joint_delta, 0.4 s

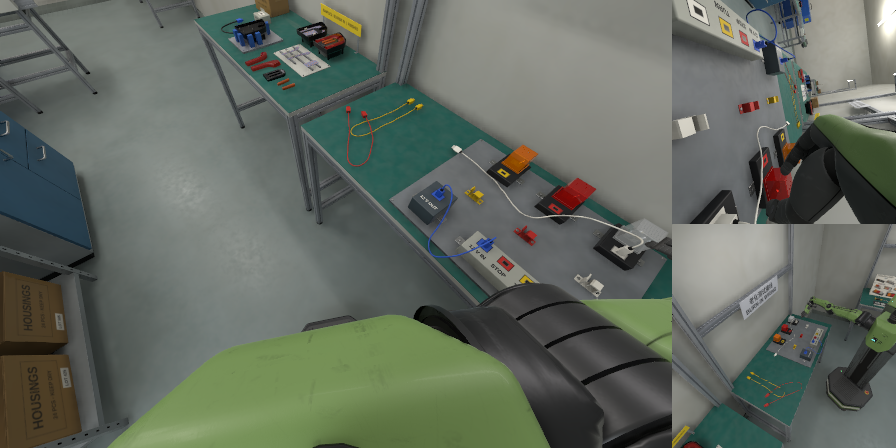R joints -33 76 3 94 21, 170 -772 133, 54 -40 -74, 69 71 12, 18, tips 15 24 124, 15 71 125, 6 44 74, -10 40 66. Torso joints 673. Base. Camera 115 -13 601, 48 -9 -87, -18 -98 0

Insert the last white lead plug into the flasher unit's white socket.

R489529525464641499t500500500i500500500m500500500r500500500
